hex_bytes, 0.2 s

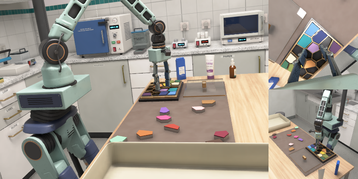R 97 378 1365, 1 100 0, -78 1 -63, 58. Base. Camera 447, -3 27 96, 99 12 0

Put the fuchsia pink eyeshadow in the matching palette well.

89087E7878038007968F7800800800
